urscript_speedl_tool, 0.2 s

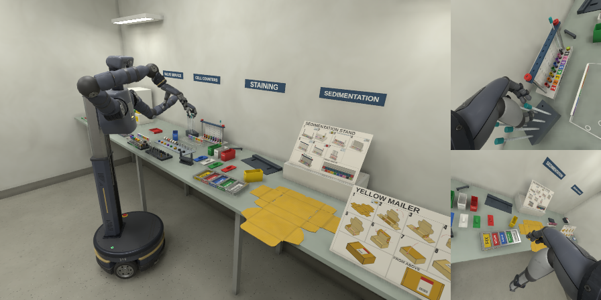R -276 281 1374, 0 100 0, 99 0 14, 96, tips 15 -12 123, 21 106 124, 4 106 125, -13 107 122, -28 104 102. L -308 556 2312, 0 100 0, -99 0 -17, 23, tips 15 -28 125, 24 -65 126, 6 -66 125, -10 -40 66, -22 -39 59. Base. Camera 777, 1 36 93, 100 -2 0

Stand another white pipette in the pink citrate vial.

speedl(in_tool([0.000, 0.000, 0.000, 0.00, 0.00, 0.00]), a=5) # right
rq_move(0) # right
set_thumb([0.000, 0.000, 0.000]) # right
set_index([0.000, 0.000, 0.000]) # right
set_middle([0.000, 0.000, 0.000]) # right
set_ring([0.000, 0.000, 0.000]) # right
set_little([0.000, 0.000, 0.000]) # right
speedl(in_tool([0.000, 0.000, 0.002, 0.00, 0.00, 0.00]), a=5) # left
rq_move(201) # left
set_thumb([0.000, -0.013, 0.000]) # left
set_index([0.000, 0.012, 0.000]) # left
set_middle([0.000, 0.013, -0.002]) # left
set_ring([0.000, 0.000, 0.000]) # left
set_little([0.000, 0.000, 0.000]) # left
set_base([0.000, 0.000, 0.00])
